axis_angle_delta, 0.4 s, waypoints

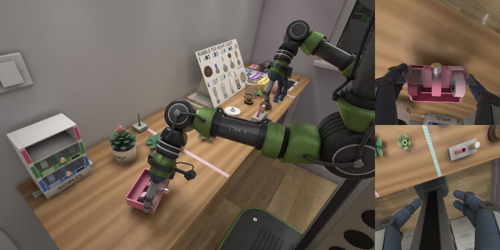R 257 -143 985, -11 -1 -99, -22 -97 4, 62, tips 0 -40 145, 12 39 147, -12 39 147. L 365 384 859, 17 6 -98, -30 96 0, 112, tips 0 63 147, 12 -66 148, -12 -65 148. Base. Camera 82 632 1354, 49 -65 -58, -78 -63 4

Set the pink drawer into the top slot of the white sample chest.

right position: 0.0 0.0 0.0; gripper: 6.2; thumb: 0.0 0.0 0.0; index: 0.0 0.0 0.0; middle: 0.0 0.0 0.0
left position: 9.9 9.3 7.8; rotation: 0.01 0.00 -1.00 10.8; gripper: 9.7; thumb: 0.0 -3.3 0.2; index: 0.0 3.0 0.3; middle: 0.0 3.0 0.2
base: 0.0 0.0 0.0
